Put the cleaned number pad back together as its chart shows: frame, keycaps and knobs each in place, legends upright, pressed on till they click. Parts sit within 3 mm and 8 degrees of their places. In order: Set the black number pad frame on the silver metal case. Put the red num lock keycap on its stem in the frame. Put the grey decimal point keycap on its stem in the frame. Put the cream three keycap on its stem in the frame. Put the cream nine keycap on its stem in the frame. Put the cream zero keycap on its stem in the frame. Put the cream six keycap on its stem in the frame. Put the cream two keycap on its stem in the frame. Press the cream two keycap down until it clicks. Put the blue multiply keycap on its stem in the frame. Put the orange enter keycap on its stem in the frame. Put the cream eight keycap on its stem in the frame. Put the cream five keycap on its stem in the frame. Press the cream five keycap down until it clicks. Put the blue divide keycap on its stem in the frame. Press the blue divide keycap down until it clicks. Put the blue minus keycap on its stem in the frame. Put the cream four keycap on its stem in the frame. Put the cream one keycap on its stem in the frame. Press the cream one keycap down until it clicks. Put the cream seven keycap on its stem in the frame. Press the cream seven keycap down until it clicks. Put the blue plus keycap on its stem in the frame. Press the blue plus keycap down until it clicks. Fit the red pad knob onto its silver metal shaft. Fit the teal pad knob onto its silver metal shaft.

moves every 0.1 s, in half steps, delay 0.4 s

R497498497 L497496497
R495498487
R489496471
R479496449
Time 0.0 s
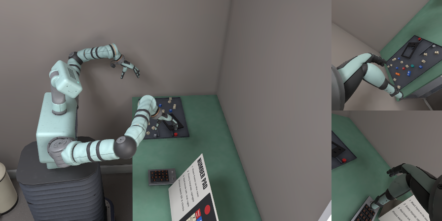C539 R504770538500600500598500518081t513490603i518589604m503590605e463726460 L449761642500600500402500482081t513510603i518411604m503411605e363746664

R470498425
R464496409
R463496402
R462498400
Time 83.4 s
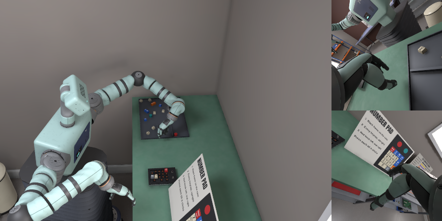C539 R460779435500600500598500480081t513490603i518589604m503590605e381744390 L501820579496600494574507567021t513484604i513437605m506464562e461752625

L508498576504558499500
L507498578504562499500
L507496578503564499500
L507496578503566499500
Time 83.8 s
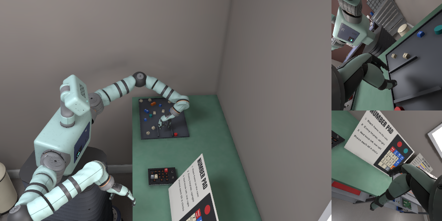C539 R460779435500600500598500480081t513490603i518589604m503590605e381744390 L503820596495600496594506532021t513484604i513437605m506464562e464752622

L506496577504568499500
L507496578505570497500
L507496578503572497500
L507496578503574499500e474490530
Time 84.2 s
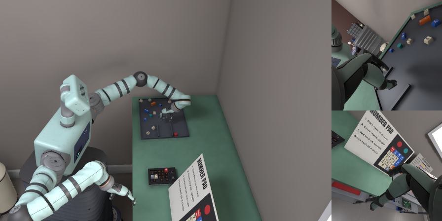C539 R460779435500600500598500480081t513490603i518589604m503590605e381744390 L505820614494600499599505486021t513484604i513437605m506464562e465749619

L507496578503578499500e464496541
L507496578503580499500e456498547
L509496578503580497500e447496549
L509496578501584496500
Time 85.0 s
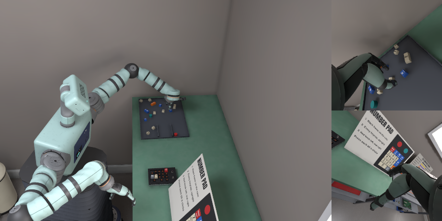C539 R460779435500600500598500480081t513490603i518589604m503590605e381744390 L509820649498600504528505404021t513484604i513437605m506464562e452744632

L506498561501572496500
L505500544501554496500
L504498528501536496500
L500496513501518498500
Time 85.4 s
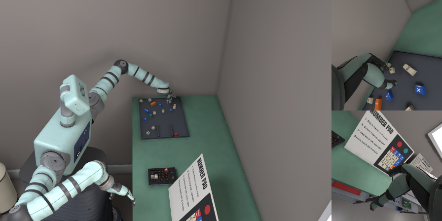C539 R460779435500600500598500480081t513490603i518589604m503590605e381744390 L510821666501600504464505407021t513484604i513437605m506464562e435745643

L499496502
hold
hold
hold
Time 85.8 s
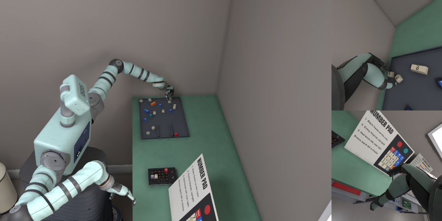C539 R460779435500600500598500480081t513490603i518589604m503590605e381744390 L511821675504600504433506426021t513484604i513437605m506464562e427746647

hold
L497496497
L497496495
hold
L499496497500502500500
hold
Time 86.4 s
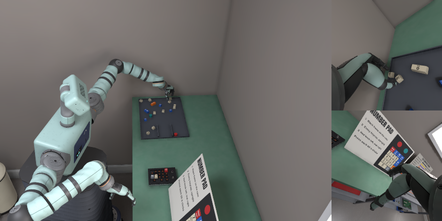C539 R460779435500600500598500480081t513490603i518589604m503590605e381744390 L512821675504600504433506426021t513484604i513437605m506464562e427747647

hold
L496492501500496500500
L495490503500494500500
L495492503500494500500
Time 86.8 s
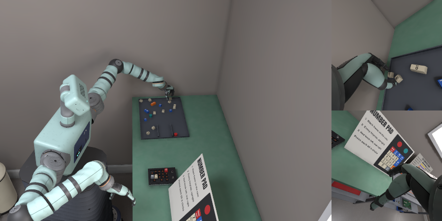C539 R460779435500600500598500480081t513490603i518589604m503590605e381744390 L512821674504600504432506427021t513484604i513437605m506464562e427747647

hold
L496496499500498500500
hold
hold
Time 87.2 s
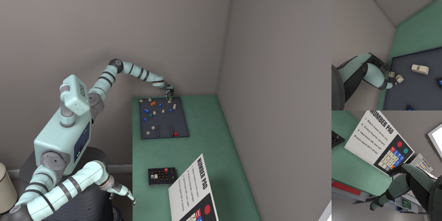C539 R460779435500600500598500480081t513490603i518589604m503590605e381744390 L511820675504600504434506425021t513484604i513437605m506464562e427746647

L501520498501502498500t500498500i500503500
L503542497501506498500t500495500i500506500
L503540497
L501528498500502500500t500496500i500506500
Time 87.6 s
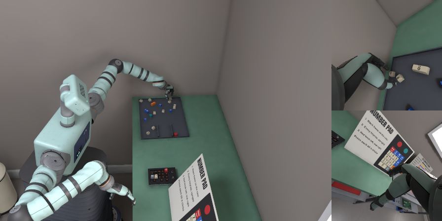C539 R460779435500600500598500480081t513490603i518589604m503590605e381744390 L511820675504600504435505424021t513484604i513437605m506464562e426746647

L499514497t500497500i500506500
L496504499t499497500i500506500
Lt499496500i500506500
Lt500496500i501506500
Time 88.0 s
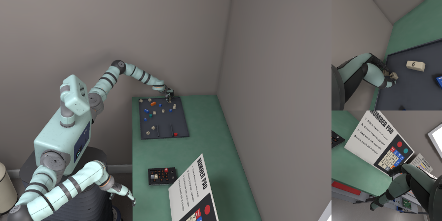C539 R460779435500600500598500480081t513490603i518589604m503590605e381744390 L512828674504600504433506426014t513480604i513442606m506464562e430748646

Lt500496500i501506500
Lt500499500i500504499
Lt501495498i501507497m500500499
Lt501492497i501509496m500500497
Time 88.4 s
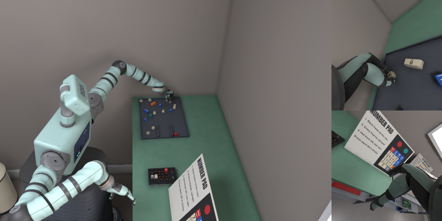C539 R460779435500600500598500480081t513490603i518589604m503590605e381744390 L512830674504600504433506426008t512477604i513449606m506464562e431748646

hold
Lt501490498m500500497
Li501508498m500500497
L498488499
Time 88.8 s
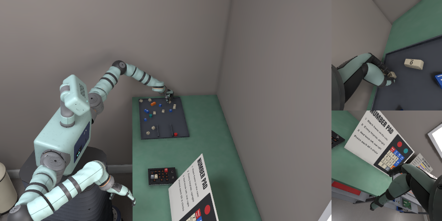C539 R460779435500600500598500480081t513490603i518589604m503590605e381744390 L512830674504600504433506426006t512477604i513451605m506464562e431748646

L498480499t501491498m500500497
L499474497
L497472495500498500500
L492480485500490500500i502509497m500500498
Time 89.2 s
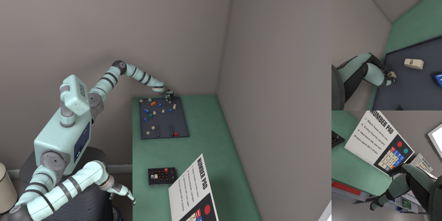C539 R460779435500600500598500480081t513490603i518589604m503590605e381744390 L512830674504600504433506426006t513475604i513451606m506463558e431748646

L485488468500478500500
L477494445500462500500
L470496426500450500500m500499498
L470496413500442500500
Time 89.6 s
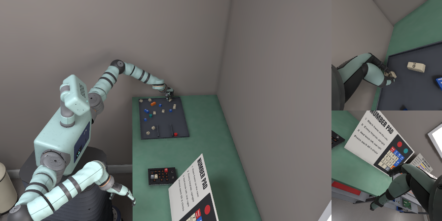C539 R460779435500600500598500480081t513490603i518589604m503590605e381744390 L512825674504600504435506425005t513475604i513451606m506463556e429747646

L470496407499438502500
L470496407499436502500
L472498408499436502500
L472498408499436504500
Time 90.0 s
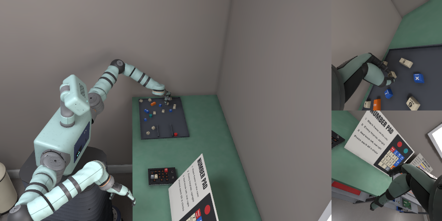C539 R460779435500600500598500480081t513490603i518589604m503590605e381744390 L507824660503600505461506408006t513475604i514451606m506463553e429746646

L474498406499436504500
L479498406499436502500
L481498406499436502500
L481498406499436502500
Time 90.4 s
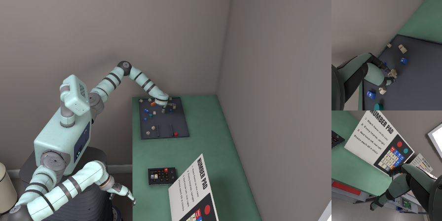C539 R460779435500600500598500480081t513490603i518589604m503590605e381744390 L500824640501600506508506401006t513475604i514451606m506462553e440746641

L483498407499436502500
L487496408497436501500
L487498408497436501500
L488498409497436501500
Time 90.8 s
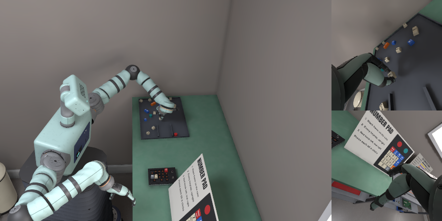C539 R460779435500600500598500480081t513490603i518589604m503590605e381744390 L496824620498600505554506416006t513475604i514451606m506462553e453747632

L491498407497436501500
L493498408497438501500
L495498406497436501500
L499500408498436499500
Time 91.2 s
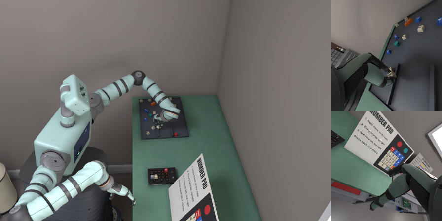C539 R460779435500600500598500480081t513490603i518589604m503590605e381744390 L493824599496600504587506451006t513475604i514451606m506462553e462751624

L499500408496436499500
L501496408496436499500
L504494407498436499500t502492498
L506492406497434501500
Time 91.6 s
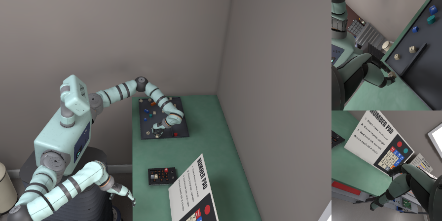C539 R460779435500600500598500480081t513490603i518589604m503590605e381744390 L492824578494600501600506497006t513475604i514451606m506462553e466759620

L508488406496434501500
L510486407496436499500
L510486407496436499500
L514488408496436499500
